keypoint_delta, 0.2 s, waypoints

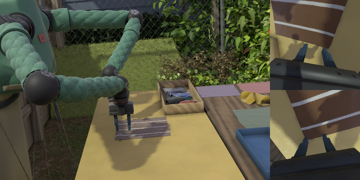R -103 626 1599, 0 100 0, 100 0 -3, 45. L -103 617 1830, 28 96 0, -96 28 3, 46. Base. Camera 679, -2 27 96, 100 8 0

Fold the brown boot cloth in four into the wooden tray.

R579504502501499497501499503 L614510496435492497441526502 B500500500
